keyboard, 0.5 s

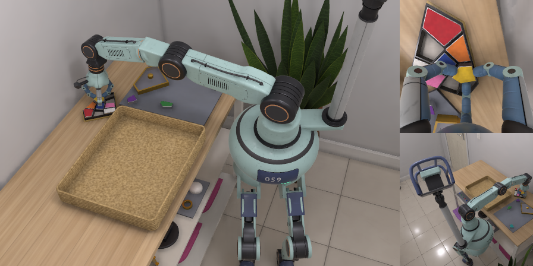R -458 1221 1433, -12 99 -1, -22 -2 98, 30, tips 0 -27 132, 19 11 132, -18 10 132. Base. Camera 1241, -3 71 71, 100 4 0

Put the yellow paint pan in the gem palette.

> z7 thumb 0 -11 4 index 13 8 7 middle -13 8 7
